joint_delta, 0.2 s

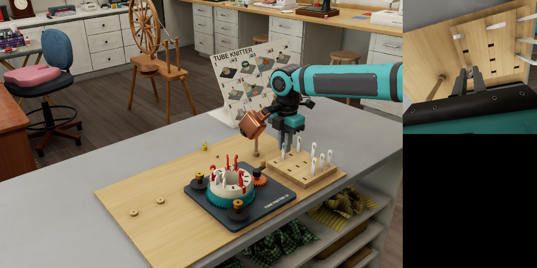R joints -1 -7 110 0 77 -85, 575 10 74, 0 0 -100, -100 6 0, 15. Camera -82 839 674, 71 -54 -46, -63 -78 -5

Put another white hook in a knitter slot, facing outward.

R500500500500501502485
